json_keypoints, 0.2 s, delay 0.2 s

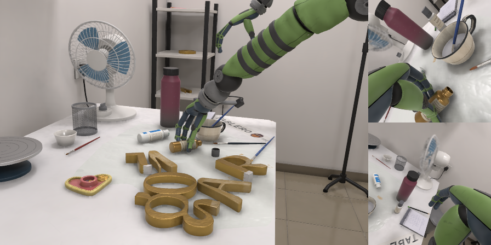R 707 -242 282, 0 0 -100, 100 0 0, 118, tips 15 -28 141, 23 110 144, 6 110 144. L 812 115 21, 26 22 -94, -66 75 0, 36, tips 15 -14 146, 23 -65 144, 6 -65 144. Camera 582 1107 387, 22 -93 -28, -97 -24 4
{"right": {"points": [707.6, -241.6, 401.7, 638.4, -241.6, 281.8, 776.5, -241.7, 281.6], "thumb": [15.1, -27.7, 140.8], "index": [23.2, 110.2, 143.8], "middle": [6.2, 110.4, 143.8]}, "left": {"points": [781.3, 87.7, 134.2, 794.0, 135.6, 21.4, 830.6, 93.7, 21.4], "thumb": [15.1, -14.2, 146.4], "index": [23.1, -65.0, 144.4], "middle": [6.1, -64.7, 144.3]}}

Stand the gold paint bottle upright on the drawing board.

{"right": {"points": [707.6, -241.5, 401.7, 638.4, -241.4, 281.7, 776.5, -241.5, 281.6]}, "left": {"points": [783.7, 95.0, 144.0, 801.9, 133.9, 30.4, 826.1, 106.5, 30.8], "thumb": [15.9, -34.9, 147.3], "index": [21.9, -53.4, 140.0], "middle": [6.2, -58.6, 141.5]}}
